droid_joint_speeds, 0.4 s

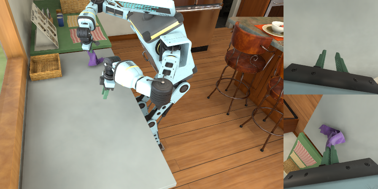R joints 132 35 -115 105 -80 100 -87, 445 -251 934, -21 -42 -88, 39 79 -47, 3. L joints 113 62 -86 127 76 -85 64, 453 266 940, 26 -1 -97, 3 100 0, 30. Torso joints 410. Base. Camera 596 1180 1741, -28 -70 -65, -94 33 5

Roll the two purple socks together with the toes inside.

[-0.01, -0.55, -0.14, -0.25, 0.00, 0.11, -0.19, 1.00, 0.00, 0.00, 0.00, 0.00, 0.00, 0.00, 0.00, 0.73, -0.001, 0.000, 0.000, 0.000]
